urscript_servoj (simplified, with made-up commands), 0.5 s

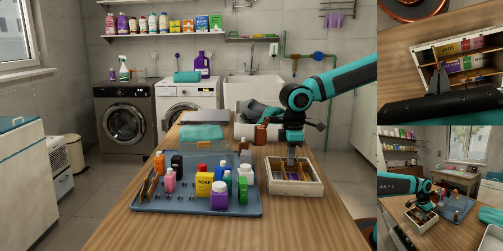R joints -20 -12 121 0 70 13, 488 154 868, 1 0 -100, -13 99 0, 2. Base. Camera 541 1150 1293, 28 -91 -29, -96 -29 -3
servoj([-0.3470, -0.2138, 2.1204, -0.0022, 1.2283, 0.2210])
rq_move(250)
set_base([0.000, 0.000, 0.0000])

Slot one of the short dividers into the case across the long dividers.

servoj([-0.3487, -0.2106, 2.1237, -0.0035, 1.2230, 0.2232])
rq_move(215)
set_base([0.000, 0.000, -0.0001])
